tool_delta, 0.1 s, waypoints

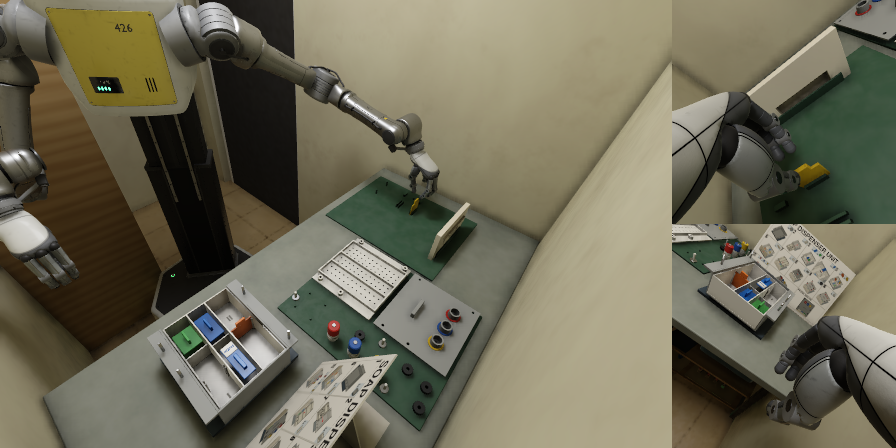R -566 574 437, 7 100 -5, 78 -9 -62, 33, tips 14 26 135, 25 75 135, 6 76 135, -11 76 131. L 337 650 901, 0 100 0, -76 0 66, 21, tips 15 -32 134, 26 -69 136, 7 -69 135, -11 -44 71. Base. Camera 752, 4 67 74, 100 -6 0

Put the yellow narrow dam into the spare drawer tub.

R499500500500499500501t500500500i500500500m500500500r500500500 L499500512500500500501t500501500i499500500m500500500r500500500 B500499500
